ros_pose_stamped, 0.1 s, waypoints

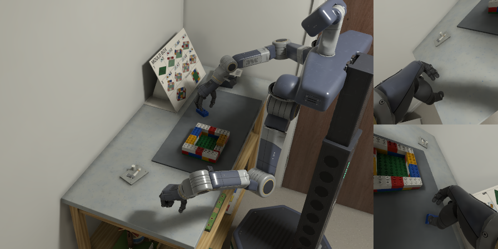R 526 2 86, 0 -1 -100, 53 85 -1, 39, tips 15 20 124, 24 73 126, 6 74 126, -10 40 66, -21 39 60. L 287 601 79, 0 1 -100, -100 0 0, 39, tips 15 -19 124, 24 -73 125, 7 -73 125, -10 -40 66, -21 -39 59. Base. Camera -300 1441 1269, 43 -66 -62, -83 -56 3
right_pose: {position: {x: 0.5258, y: 0.0023, z: 0.0865}, orientation: {x: 0.277, y: 0.961, z: -0.003, w: 0.001}}
right_gripper: {position: 0.0387}
right_thumb: {thumb_x: 0.0148, thumb_y: 0.0199, thumb_z: 0.1241}
right_index: {index_x: 0.0241, index_y: 0.0734, index_z: 0.1259}
right_middle: {middle_x: 0.0062, middle_y: 0.0738, middle_z: 0.1255}
right_ring: {ring_x: -0.0098, ring_y: 0.0400, ring_z: 0.0658}
right_little: {little_x: -0.0214, little_y: 0.0389, little_z: 0.0597}
left_pose: {position: {x: 0.2867, y: 0.6007, z: 0.0789}, orientation: {x: -0.708, y: 0.707, z: 0.004, w: 0.000}}
left_gripper: {position: 0.0388}
left_thumb: {thumb_x: 0.0151, thumb_y: -0.0194, thumb_z: 0.1242}
left_index: {index_x: 0.0237, index_y: -0.0732, index_z: 0.1250}
left_middle: {middle_x: 0.0069, middle_y: -0.0734, middle_z: 0.1247}
left_ring: {ring_x: -0.0099, ring_y: -0.0398, ring_z: 0.0663}
left_little: {little_x: -0.0212, little_y: -0.0393, little_z: 0.0593}
base: {forward: 0.0000, left: 0.0000, turn_left: 0.000}

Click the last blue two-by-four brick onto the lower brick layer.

right_pose: {position: {x: 0.5626, y: -0.0261, z: 0.0713}, orientation: {x: 0.179, y: 0.984, z: 0.000, w: 0.001}}
right_gripper: {position: 0.0380}
right_thumb: {thumb_x: 0.0148, thumb_y: 0.0200, thumb_z: 0.1241}
right_index: {index_x: 0.0240, index_y: 0.0735, index_z: 0.1259}
right_middle: {middle_x: 0.0061, middle_y: 0.0737, middle_z: 0.1256}
right_ring: {ring_x: -0.0099, ring_y: 0.0401, ring_z: 0.0658}
right_little: {little_x: -0.0210, little_y: 0.0391, little_z: 0.0589}
left_pose: {position: {x: 0.2868, y: 0.6006, z: 0.0784}, orientation: {x: -0.704, y: 0.710, z: 0.003, w: 0.000}}
left_gripper: {position: 0.0397}
left_thumb: {thumb_x: 0.0150, thumb_y: -0.0195, thumb_z: 0.1242}
left_index: {index_x: 0.0237, index_y: -0.0734, index_z: 0.1251}
left_middle: {middle_x: 0.0068, middle_y: -0.0735, middle_z: 0.1248}
left_ring: {ring_x: -0.0099, ring_y: -0.0398, ring_z: 0.0664}
left_little: {little_x: -0.0210, little_y: -0.0396, little_z: 0.0588}
base: {forward: 0.0002, left: 0.0006, turn_left: 0.000}
